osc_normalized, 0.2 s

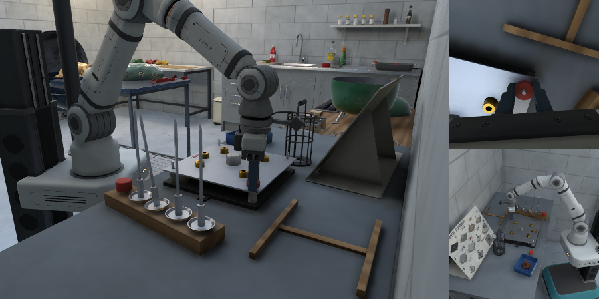R 563 -252 48, 0 0 -100, -7 -100 0, 29. Base. Camera 565 -950 356, -9 94 -31, 99 10 1

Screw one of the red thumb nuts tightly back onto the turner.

[0.000, 0.000, 0.000, 0.000, 0.000, -0.008, 0.30, 0.000, 0.000, 0.000]
